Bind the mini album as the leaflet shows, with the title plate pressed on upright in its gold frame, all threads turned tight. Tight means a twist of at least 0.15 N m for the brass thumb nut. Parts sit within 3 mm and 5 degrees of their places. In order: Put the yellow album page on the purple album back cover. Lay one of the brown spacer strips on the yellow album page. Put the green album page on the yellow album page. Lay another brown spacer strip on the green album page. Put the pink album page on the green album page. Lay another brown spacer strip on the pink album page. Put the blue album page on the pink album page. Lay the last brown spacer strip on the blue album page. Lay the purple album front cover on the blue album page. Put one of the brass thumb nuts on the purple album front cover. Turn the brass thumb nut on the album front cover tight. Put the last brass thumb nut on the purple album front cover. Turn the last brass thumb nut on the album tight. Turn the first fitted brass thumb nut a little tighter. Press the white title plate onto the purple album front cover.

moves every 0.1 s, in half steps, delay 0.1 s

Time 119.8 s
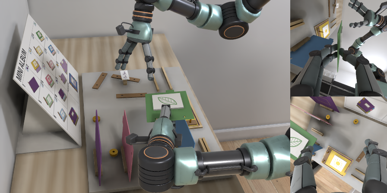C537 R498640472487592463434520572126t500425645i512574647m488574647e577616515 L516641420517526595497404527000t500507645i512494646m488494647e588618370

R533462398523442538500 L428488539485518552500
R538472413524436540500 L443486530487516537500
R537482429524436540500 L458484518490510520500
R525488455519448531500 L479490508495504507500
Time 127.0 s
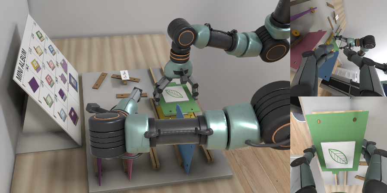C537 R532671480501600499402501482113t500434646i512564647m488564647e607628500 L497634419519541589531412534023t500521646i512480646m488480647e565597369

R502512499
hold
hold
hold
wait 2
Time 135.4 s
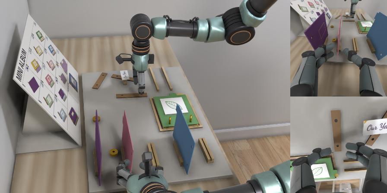C537 R502678505500600500489500599032t500475629i512524631m488524630e581619512 L500663396475541588597509523023t500521646i512480646m488480647e590619359

R503534496
R501530497
R502520499
R502512499
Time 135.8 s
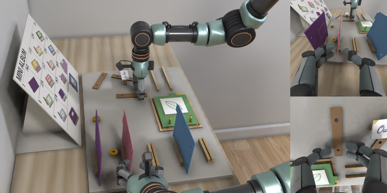C537 R502685505500600500489500599032t500475629i512524631m488524630e581620509 L500663396475541588597509523023t500521646i512480646m488480647e590619359

R502506499
hold
hold
Ri500501500
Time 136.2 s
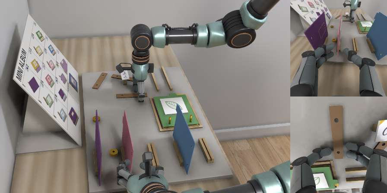C537 R502687505500600500489500599032t500475629i512524630m488524630e581620509 L500663396475541588597509523023t500521646i512480646m488480647e590619359

hold
Rt500503500i500497500m500497500
Rt500505500i500496500m500495500
hold
Ri500495500m500496500
Rt500502500i500496500m500496500
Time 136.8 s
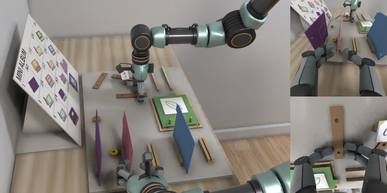C537 R502687504500600500489500599025t500479629i512520630m488520630e581620508 L500663396475541588597509523023t500521646i512480646m488480647e590619359

Rt500502500i500496500m500496500
Rt500503500i500496500m500496500
Rt500504501i500496501m500496501
Ri500496501m500496501
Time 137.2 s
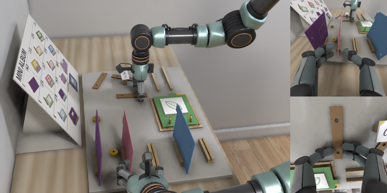C537 R502687504500600500489500599019t500480629i512516630m488516630e581620508 L500663396475541588597509523023t500521646i512480646m488480647e590619359

Rt500499500i500500501m500500501
Rt500502498i500498498m500499498
Rm500498498
Rt500504498i500497498m500497498 L501498502
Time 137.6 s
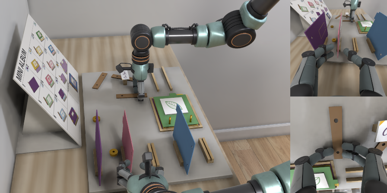C537 R502687505500600500489500599017t500481629i512515630m488515630e581620509 L500663396475541588597509523023t500521646i512480646m488480647e590619359

R503492501t500504499i500497499m500497499 L498504514
R503484501500502500500 L493512528499500503500
R504474498500504500500 L491516537
R507462492500506500500 L492516539
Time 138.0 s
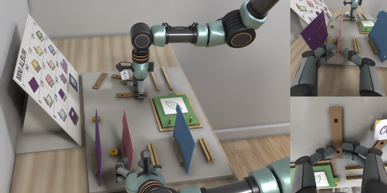C537 R502685505500600500490500599016t500481629i512515630m488515630e581620509 L498666401475541587597510523023t500521646i512480646m488480647e589618360

R524446473500518500500t500505498i500496499m500496499 L494512529
R544432452499530498500 L495508522
R567440441497522499500t500506497i500495498m500495498 L501504511
R584458439497508499500
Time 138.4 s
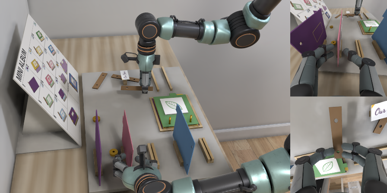C537 R508673498500600500505500600016t500482630i512515631m488515631e585621510 L497668407475541588597510523023t500521646i512480646m488480647e586617364

R598478441497492499500t500508496i500494497m500494497
R603496446497478499500
R600514445500470500500
R590524438502470499500
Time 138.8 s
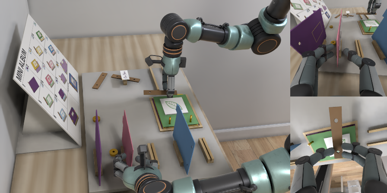C537 R529670485500600499496501600016t500482630i512515631m488515631e602625508 L497669407475541587597510523023t500521646i512480646m488480647e586617364

R565524433502480499500
R540518432502490499500 L501498497
R522512440
R513508454
